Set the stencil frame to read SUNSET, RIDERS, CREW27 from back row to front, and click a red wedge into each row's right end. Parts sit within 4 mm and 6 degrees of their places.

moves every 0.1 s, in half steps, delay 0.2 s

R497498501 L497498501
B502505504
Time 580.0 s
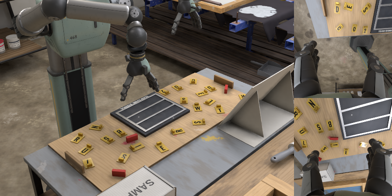C530 R482689587500600500584500554126t500425645i523574647m500574647r477574647e408604597 L539670705499600501417500445126t500576645i523426647m500426647r477426647e502584769

B506516513
B511530525
R508502506 B514540533
B515544536
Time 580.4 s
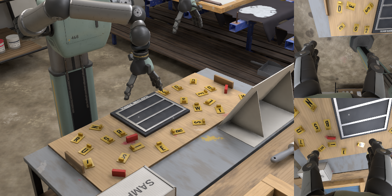C530 R491689591501600501582499558126t500425645i523574647m500574647r477574647e420604599 L544669711500600501419501442126t500576645i523426647m500426647r477426647e507584774

B514541533
B511529524
B506515513
hold
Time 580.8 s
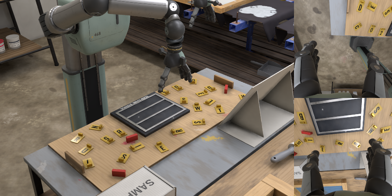C530 R523690607499600500576501565126t500425645i523574647m500574647r477574647e447604606 L565671732498600500425499434126t500576645i523426647m500426647r477426647e517584790

hold
hold
hold
hold
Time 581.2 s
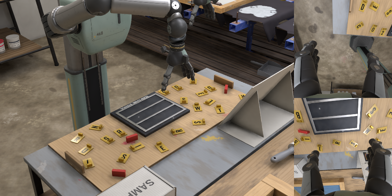C530 R520689606501600501576499565126t500425645i523574647m500574647r477574647e447603606 L561669730500600501425500434126t500576645i523426647m500426647r477426647e517584790

L505502504
hold
hold
hold
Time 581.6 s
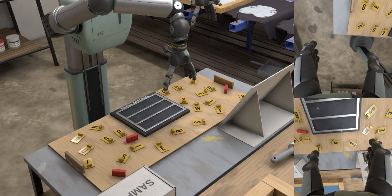C530 R523689607500600500575500566126t500425645i523574647m500574647r477574647e448604606 L564670732499600500425499434126t500576645i523426647m500426647r477426647e517584790

hold
Li500497499r500497499
Li500489495r500489495
Li500483491r500483491
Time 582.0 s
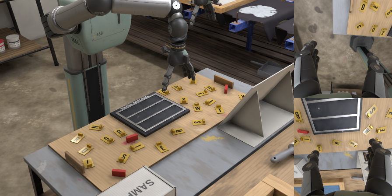C530 R522689607500600500575500566126t500425645i523574647m500574647r477574647e448604606 L563670731499600501425500434126t500576645i523425646m500426647r477425646e517584790

Li500482489r500482489
Li500484489r500484489
Li500486490r500486490
hold
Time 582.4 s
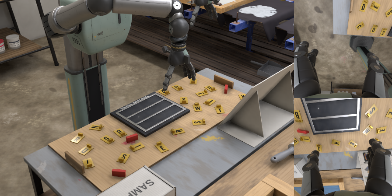C530 R522689607500600500575500566126t500425645i523574647m500574647r477574647e448604606 L563670732499600501425500434126t500576645i523406636m500426647r477406636e517584790

hold
hold
Ri500503499r500503499
Ri500512495r500512495
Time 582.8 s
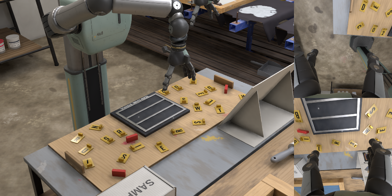C530 R522689607500600500575500566126t500425645i523574647m500574647r477574647e448604606 L563670732499600501425500434126t500576645i523397629m500426647r477397629e517584790

Ri500518491r500518491
Ri500518490r500518490
Ri500518487r500518487
Ri500513490r500513490
hold
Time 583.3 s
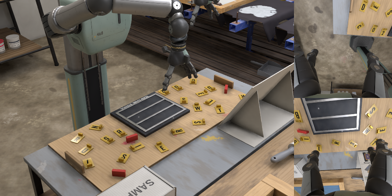C530 R522689607500600500575500566126t500425645i523593637m500574647r477593637e448604606 L563670732499600501425500434126t500576645i523397629m500426647r477397629e517584790

hold
hold
hold
L497500501497496501500
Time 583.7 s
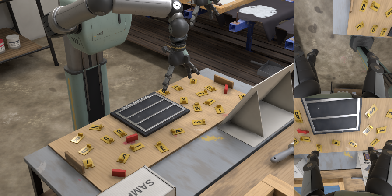C530 R522689607500600500575500566126t500424645i523603629m500574647r477603629e448604606 L563670732499600501425500434126t500576645i523397629m500426647r477397629e517584790

L498506504497490501500
L497510505495484502500
L497514505491480505500
L498518504490474506500
L498526504489468508500
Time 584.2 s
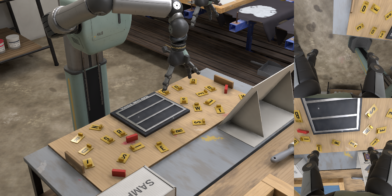C530 R522689607500600500575500566126t500424645i523603629m500574647r477603629e448604606 L563672732498600497431496427126t500576645i523397629m500426647r477397629e518588793

L497530501489464510500e518548531
L495534496488460512500e522558533
L494540490487458514500e522562528
L490546484487456518500e525566526
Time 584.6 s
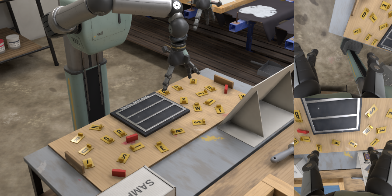C530 R522689607500600500575500566126t500424645i523603629m500574647r477603629e448604606 L563678732492599487452485413126t500576645i523397629m500426647r477397629e521598800

L487548476488456521500e531570519
L485550466491454524500e537578516
L482550458491456527500e539578506
L478550449493456528500e541580498
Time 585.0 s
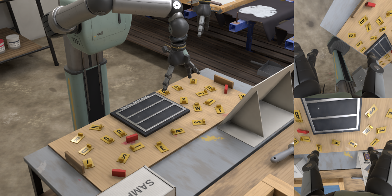C530 R522689607500600500575500566126t500424645i523603629m500574647r477603629e448604606 L561688727485595474487472405126t500576645i523397629m500426647r477397629e527613805

L473548440497456530500e546580487
L469546432500458531500e552578476
L467542426505462531500e555568464
L462538422509464531500e558560453
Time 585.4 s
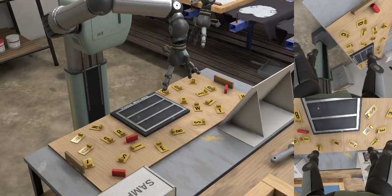C530 R522689607500600500575500566126t500424645i523603629m500574647r477603629e448604606 L556700715474590464526470408126t500576645i523397629m500426647r477397629e536630803

L460532421513466528500e558552444
L460526423516468526500
L459522425520468523500
Re505504503 L458520431522468519500e551518427
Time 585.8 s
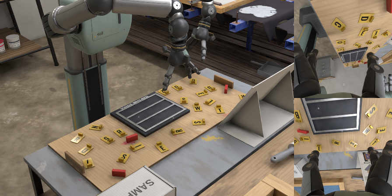C530 R522689607500600500575500566126t500424645i523603629m500574647r477603629e448604606 L549708698464586463554487417126t500576645i523397629m500426647r477397629e548641792

L463516438524470514500e544500428
L466512441529470509500e547490416
L472510451529472505500e540480422
L480510464529470500500e530472428
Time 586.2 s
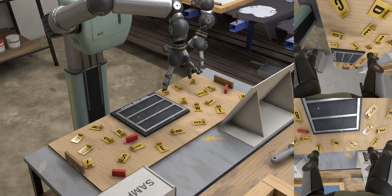C530 R522689607500600500575500566126t500424645i523603629m500574647r477603629e448604606 L541713683461587470572509431126t500576645i523397629m500426647r477397629e559643776

L488506470528470493500e523464425
L495504478527470491500e519460429
L503502484523470489500e511456436
L511498487522470486500e506450441
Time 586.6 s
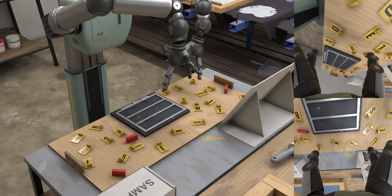C530 R522689607500600500575500566126t500424645i523603629m500574647r477603629e448604606 L538715676468593482585520452126t500576645i523397629m500426647r477397629e564635760

L515496492519470483500e501448447
L520494496518470482500e498450453
L522492500515474483500e497456461
L521492501512476484500e493456463
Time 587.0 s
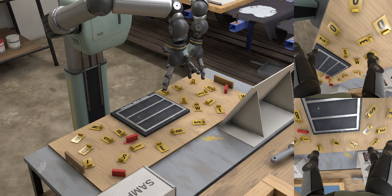C530 R522689607500600500575500566126t500424645i523603629m500574647r477603629e448604606 L542715673482598491596516477126t500576645i523397629m500426647r477397629e565624749

L521490503510478485500e492460471
L519490502506482487500e493470479
L516492503505486489500e493476481
L512492503504490491500e494480484
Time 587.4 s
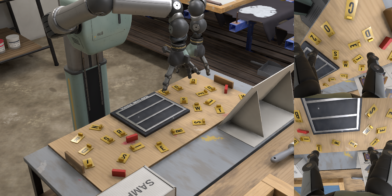C530 R522689607500600500575500566126t500424645i523603629m500574647r477603629e448604606 L548713674494600498600506495126t500576645i523397629m500426647r477397629e563616744

L505494503503494495500e496488489
hold
hold
hold
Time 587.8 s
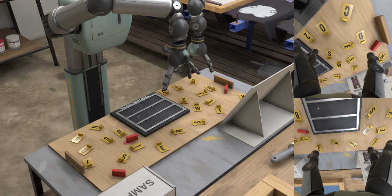C530 R522689607500600500575500566126t500424645i523603629m500574647r477603629e448604606 L551713675500600500600500502126t500576645i523397629m500426647r477397629e562613742

hold
hold
L496496500
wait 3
R492500498t500503500m500497500 L496498498t500497500m500504500
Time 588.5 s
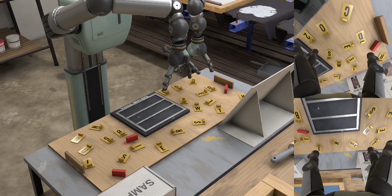C530 R522689607500600500575500566126t500424645i523603629m500574647r477603629e448604606 L550712675500600500600500502126t500576645i523397629m500426647r477397629e562613742

R487502496t500507500m500493500e494490499 L496498494t500493500m500507500
R469508487500498500500t500510500m500490500e478484490 L497500479t500490500m500510500
R448512479500496500500t500511500m500490500e461490470 L498504463t500489500m500510500
R424522468500494500500t500509500m500490500e443500452 L495506446t500491500m500510500
R406528459500494500500t500508500m500490500e428504443 L497506432500500500500t500492500m500510500
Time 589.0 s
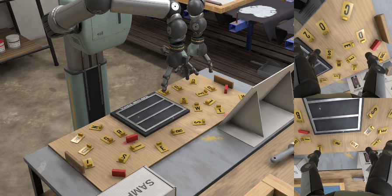C530 R518691605500600500575500566115t500433645i523603629m500565647r477603629e443601602 L551713671500600500600500502115t500567645i523397629m500435647r477397629e562612737

R396532454501494498500t500506499m500489499e415506441 L497508423499500502500t500494500m500511500
R393532455503492499500t500506499m500489499e411516441 L498508421t500494499m500511500
R390532456502492501500t500506500m500489500 L499510424499500502500t500494499m500511500
R390532456499492502500t500507500m500489501 L500508422t500493499m500511500
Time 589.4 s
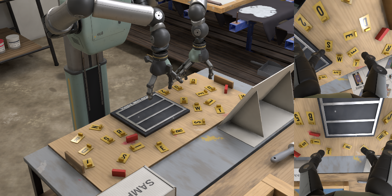C530 R498697596501600500571499570093t500442645i523603629m500552647r477603629e424603589 L551715656499600500600501502093t500559646i523397629m500448647r477397629e560612722

R393532455499492502500t500508500m500489501 L497508423499500502500t500492500m500511500
R391532454500492500500t500509500m500488500 L499508424t500491500m500512500
R396532454500492500500t500509500m500488500e408518480 L499510424t500491500m500512500
R395532456500494500500t500509500m500488500e410518488 L499510424499500502500t500491500m500512500
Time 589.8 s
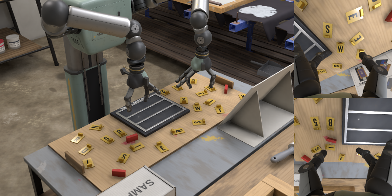C530 R475705586501600500567499574073t500449645i523603629m500539647r477603629e402607581 L551717639497600500600503502073t500551645i523397629m500461647r477397629e556615705

R395532456500494500500t500509500m500488500e410530490 L499508424t500491500m500512500
R395532456499492502500t500509500m500494500e409540491 L501510425t500491500m500506500
R397536457499492502500t500510500m500494500 L501514425t500490500m500506500
R404542460502494501500t500511500e418554500 L500518431499498502500t500489500
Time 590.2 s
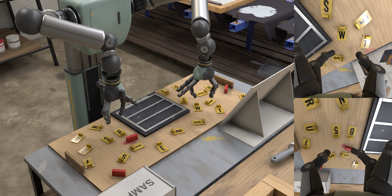C530 R452712575501600501563499578049t500458645i523603629m500525647r477603629e380613579 L551719621496600500600504502049t500541645i523397629m500475647r477397629e549619689

R420546468500494500500t500512500e435554502 L500524445t500488500
R440546478499496502500t500512499e457542501 L501528461
R465542490499498502500t500505498i500499501m500492497r500499501e481536498 L503528479t500495498i500501501m500509497r500501501
R486536498t500502500i500499500m500500499r500499500e495528496 L503526495t500499500i500501500m500500499r500501500
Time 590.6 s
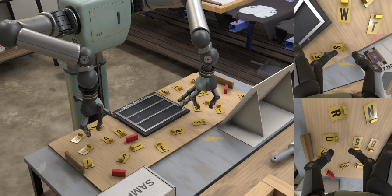C530 R432723566501600501559498581034t500470646i523603629m500521647r477603629e364624579 L551724607495600501600505503034t500530645i523397629m500479647r477397629e540626676

R496524500t500503500m500501500e507520495 L502518501t500496500m500499500
R499514502t500506499i500499500m500494498r500499500 L499512502t500495499m500504499
Rt500513496i500499501m500481493r500499501 Lt500487496i500501501m500518493r500501501
Rt500501500i500504496m500503501r500504496 Lt500499500i500496496m500498501r500496496
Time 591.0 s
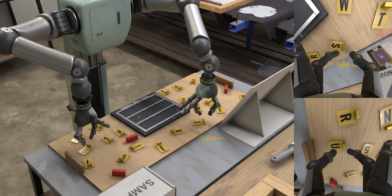C530 R429730565500600501558499581027t500475645i523599632m500520646r477599632e363629579 L552729604495600500600505503028t500526645i523401632m500480646r477401632e538630674

Ri500504496m500509503r500504496 L500498504t500501501i500497497r500497497
Li500496496r500496496
Ri500502498r500502498 Li500498498r500498498
hold
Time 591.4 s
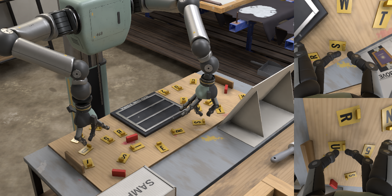C530 R429730565501600501558499581021t500479644i523598633m500518646r477598633e363629579 L552730604495600500600505503022t500522644i523402633m500482646r477402633e538630674

Ri500502498r500502498 Lr500498498
Li500498498
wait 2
R500498504 L502498505i500496497
R501496507 L503498508i500495496
hold
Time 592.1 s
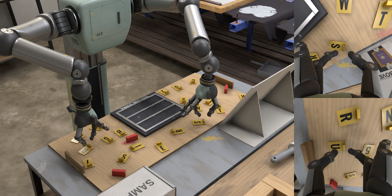C530 R429730565501600501558499581026t500477645i523595635m500521647r477595635e363629579 L552730604495600500600505503025t500522645i523405636m500479647r477404635e539630674

L500498504i500496496
Li500496497
hold
L498504504t500498500m500503500r500493494
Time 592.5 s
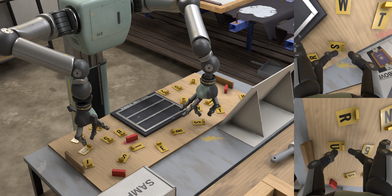C530 R429730565501600501558499581026t500477645i523595635m500521647r477595635e363629579 L552730605495600500600505503025t500522645i523401632m500479647r477404635e539630674

L497518501502502501500t500496500m500505500
L497528501m500505500e486536482
L497528501501500503500t500496500m500505500
L499520502t500496500m500505500
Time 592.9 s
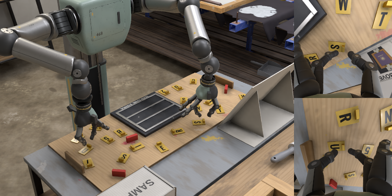C530 R429730565501600501558499581026t500477645i523595635m500521647r477595635e363629579 L552733604495600501600505502020t500520645i523398629m500482647r477401632e538633673

L498512504t500496501m500505500
L498506504t500496501m500506500
L498502504t500495500m500506500
Lt500494500m500506500
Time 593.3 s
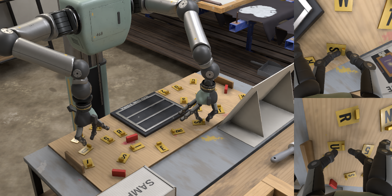C530 R429730565501600501558499581026t500477645i523595635m500521647r477595635e363629579 L552737604494600501600506502011t500516645i523397629m500488647r477399631e537636672

Lt500498499m500503499
Lt500491496i500503503m500515493r500500499
Lt500483492i500506505m500526485r500503502
L500496504t500479489i500506505m500531480r500506505
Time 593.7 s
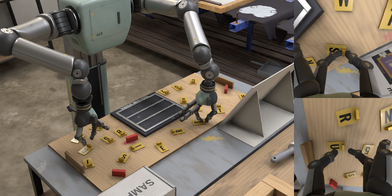C530 R429730565501600501558499581026t500477645i523595635m500521647r477595635e363629579 L551737604494600501600506502005t500514645i523398629m500491647r477400631e537636672

L500484504i500506505m500530481r500506504
L500470504i500506505m500531481r500504503
L497454505500502500500i500506505r500503502
L497448507500504500500i500506504r500506504
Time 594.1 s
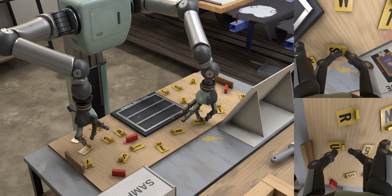C530 R429730565501600501558499581026t500477645i523595635m500521647r477595635e363629579 L552734604494600501600506502003t500512644i523405635m500492647r477408638e538635673

L489452514500512500500r500504503
L475460524500524500500i500503502r500504502
L456476536500542500500i500504503r500501501
L441492549498560499500
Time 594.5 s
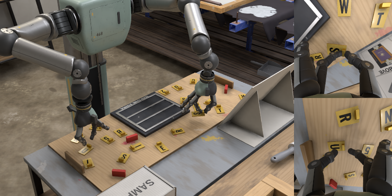C530 R429730565501600501558499581026t500477645i523595635m500521647r477595635e363629579 L549724606494600502600506492003t500512644i523411640m500492647r477413641e540627676

L429502559498570499500i500502501r500502501
L426506562498572499500i500499499r500499499e510466525
L436510554498562499500
L449514542498550499500r500501500
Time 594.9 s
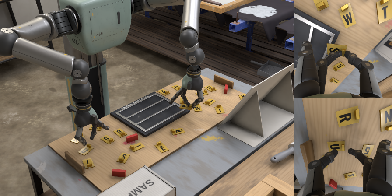C530 R429730565501600501558499581026t500477645i523595635m500521647r477595635e363629579 L534724618496600503584505446003t500512644i523416643m500492647r477414642e544619683

L467516526500532500500
L484516515500516500500i500495497r500504502
L495512506r500505502
L500508504
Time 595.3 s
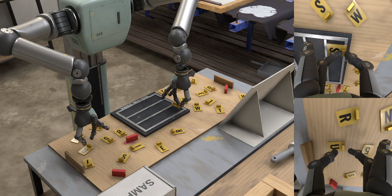C530 R429730565501600501558499581026t500477645i523595635m500521647r477595635e363629579 L527728624498600503567504425003t500512644i523416643m500492647r477416642e544617684

Lr500505502
hold
hold
hold
hold
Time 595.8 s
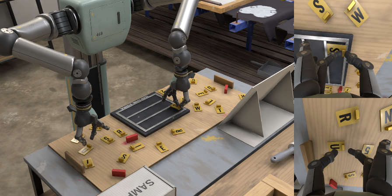C530 R429730565501600501558499581026t500477645i523595635m500521647r477595635e363629579 L526729624498600503566504425003t500512644i523411640m500492647r477421645e545618684

R501510503t500502500i500507494m500497500r500507494 L496504505498502499500
R501522503t500504500m500495500 L495510506497504496500
R501522503m500495500e503520495 L497512505
R501516503t500504500m500495500e504522495 L498510504
R499512502t500504500m500495500 L498506504
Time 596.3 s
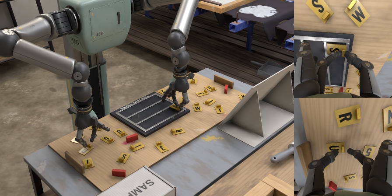C530 R430734565501600501558499581020t500480645i523599632m500517647r477599632e364631578 L526731624499600502565502424003t500512644i523411640m500492647r477421645e545619684

R500506504t500504501i500503497m500495500 L499502506
R500500504t500504501m500495500 L500502509502500501500
Rt500504500m500495500 L501502507504500502500
Rt500506500m500495500 L500502504503500504500
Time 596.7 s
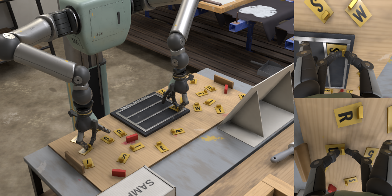C530 R429736565501600501558499581010t500484645i523600632m500512647r477600632e364633578 L526733625499600503565503424003t500512644i523411640m500492646r477421645e545620684

Rt500506500m500499500 L500502504503500504500
Rt500504498i500503497m500493497 L500500504
Rt500511494i500501499m500481490r500499500
Rt500517490i500497502m500470482r500497503
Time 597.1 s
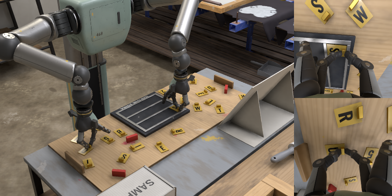C530 R429736565501600501558499581006t500487646i523599632m500511647r477600632e364633578 L526733625497600505565505424003t500512644i523411640m500492646r477421645e545620683

Rt500519489i500495504m500469481r500494505 L500498504
R501496503t500519490i500495504m500470482r500494504 Lt500485493m500524486
R501486503i500496503r500494504 L500500504t500495498m500509496
R501472503498500499500r500495503 Lt500501500m500500501
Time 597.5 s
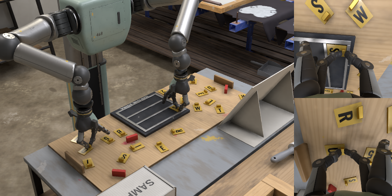C530 R429736565501600501558499581003t500488644i523592638m500509646r477594636e364633578 L526733625497600505565505424003t500512644i523411640m500492647r477421645e545620683

R500458504i500498501r500493504 L502500505m500499500
R502450505500502500500
R514450509500508500500i500499501r500493504 Lt500500499m500499499
R527458518500516500500i500496502r500494503 L500498504t500502499m500497499
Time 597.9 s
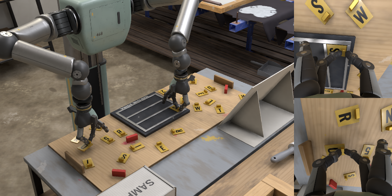C530 R430728566501600501559499581003t500488644i523589640m500509646r477586641e362631579 L526733625497600505565505424007t500515645i523411640m500490647r477421645e545620684

R550474531500528500500 L500490504t500507500i500495497m500491500r500492496
R572488544500540500500i500497502r500496502e573484482 L501480503t500511500i500494496m500489500r500484491
R589496554500550500500i500496502r500496501e594482481 L501468503t500510500r500484490
R600498559500556500500e604488483 L503462508500502500500t500504500i500491493r500485490
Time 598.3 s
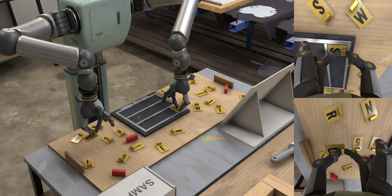C530 R440722571502600501574499567003t500488644i523586642m500509646r477581644e370627577 L526731625497600505565505424019t500520645i523409639m500484647r477415641e545619684

R606498562501560498500i500498501e610496489 L507460523500510500500t500499500i500492493r500490493
R607498563501562498500i500498501e609498495 L512464539500520500500i500495495r500493495
R606496565501562498500 L521476561498530499500i500496496
R608496566499562497500e616494514 L532486582498540499500r500499499e536482568
